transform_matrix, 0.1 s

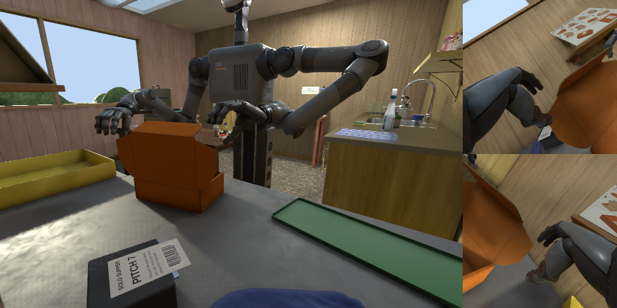R 581 -166 203, 47 33 -82, 68 47 57, 71, tips 17 3 123, 28 91 124, 6 91 125, -17 91 121. L 500 198 246, 75 -28 -60, -57 19 -80, 60, tips 17 -9 124, 27 -85 125, 6 -85 125, -16 -85 121. Base. Camera 966 523 339, -82 -51 -27, -53 85 1
right matrix: -0.568 0.675 0.470 0.581 0.823 0.466 0.326 -0.166 0.001 0.572 -0.820 0.203; gripper: 0.071; thumb: 0.017 0.003 0.123; index: 0.028 0.091 0.124; middle: 0.006 0.091 0.125; ring: -0.017 0.091 0.121
left matrix: -0.338 -0.572 0.748 0.500 -0.941 0.191 -0.279 0.198 0.016 -0.798 -0.603 0.246; gripper: 0.060; thumb: 0.017 -0.009 0.124; index: 0.027 -0.085 0.125; middle: 0.006 -0.085 0.125; ring: -0.016 -0.085 0.121
base: 0.000 0.000 0.000

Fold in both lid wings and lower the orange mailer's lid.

right matrix: -0.568 0.676 0.470 0.581 0.823 0.466 0.325 -0.166 0.001 0.572 -0.821 0.203; gripper: 0.072; middle: 0.006 0.091 0.124
left matrix: -0.278 -0.685 0.674 0.503 -0.961 0.184 -0.209 0.218 0.019 -0.705 -0.709 0.227; thumb: 0.016 -0.008 0.124; index: 0.027 -0.084 0.125
base: 0.000 0.000 -0.001
